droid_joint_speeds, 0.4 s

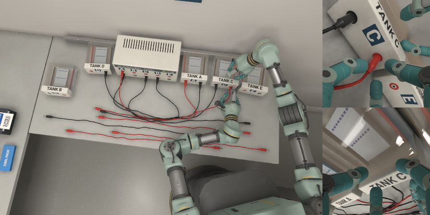R joints 74 15 -36 45 105 -124 -111, 678 -166 104, 5 37 -93, -99 13 0, 37, tips 0 -21 147, 33 18 151, -18 10 147. L joints 62 5 -88 98 24 -85 -78, 584 -150 60, 83 -37 -42, 39 -17 91, 27, tips 0 21 147, 18 -11 147, -19 -11 147. Torso joints 309. Base. Camera 300 273 1242, 24 -6 -97, -23 -97 0

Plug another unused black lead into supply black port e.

[0.02, -0.01, 0.01, -0.04, -0.01, 0.00, -0.02, 0.80, 0.000, 0.000, 0.000, -0.044, -0.043, -0.010, 0.000, 0.000, 0.000, 0.01, 0.00, 0.01, 0.00, 0.02, -0.01, 0.00, 0.82, 0.000, -0.004, 0.000, -0.002, 0.003, -0.001, 0.000, 0.003, -0.001, 0.000, -0.002, 0.000, -0.001]
